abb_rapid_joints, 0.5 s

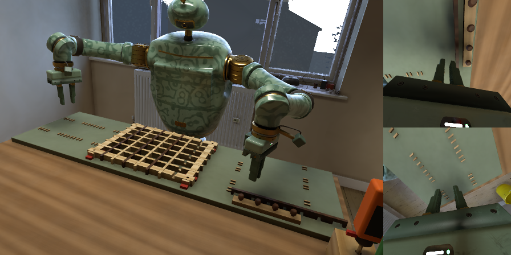R joints 116 71 -92 112 -123 117 -67, 480 -359 905, 0 0 -100, 93 -36 0, 30. L joints 85 56 -58 83 123 -129 -40, 580 400 856, 0 -1 -100, 94 -33 0, 13. Torso joints 185. Base. Camera 1196 416 1231, -87 -30 -39, -36 93 8
T_ROB_R: MoveAbsJ [116.2,71.2,-92.5,112.5,-123.5,117.0,-66.8], vmax, fine, tool0;
T_ROB_R: g_MoveTo 29.8;
T_ROB_L: MoveAbsJ [85.4,55.6,-58.1,83.2,123.2,-128.8,-40.2], vmax, fine, tool0;
T_ROB_L: g_MoveTo 12.8;
Set_torso [185.0];
Set_base [0.0,0.0,0.0];

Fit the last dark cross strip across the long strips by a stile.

T_ROB_L: MoveAbsJ [86.7,53.0,-56.7,65.3,116.0,-125.1,-40.0], vmax, fine, tool0;
Set_base [-0.1,0.1,0.0];
